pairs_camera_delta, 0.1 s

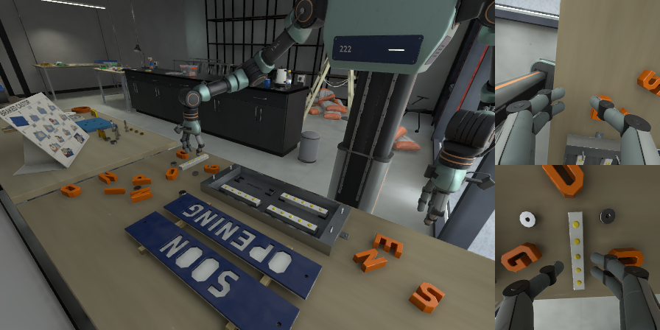R -243 -63 999, -5 87 48, -82 -31 48, 39, tips 0 -29 145, 12 28 147, -12 27 147. L 475 128 587, -2 89 46, -51 39 -77, 36, tips 0 27 145, 12 -26 147, -12 -26 147. Base. Camera 479, 3 -89 -46

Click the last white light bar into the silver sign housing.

R: position x=-1 y=+5 z=+3 rotation rx=-0.3 ry=-0.2 rz=+0.3 grip=+1 thumb thumb_x=+0 thumb_y=+0 thumb_z=+0 index index_x=+0 index_y=+0 index_z=+0 middle middle_x=+0 middle_y=+0 middle_z=+0 | L: position x=+0 y=+0 z=+0 rotation rx=+0.1 ry=+0.0 rz=+0.0 grip=-1 thumb thumb_x=+0 thumb_y=+0 thumb_z=+0 index index_x=+0 index_y=+0 index_z=+0 middle middle_x=+0 middle_y=+0 middle_z=+0 | base forward=+0 left=+0 turn_left=+0.0
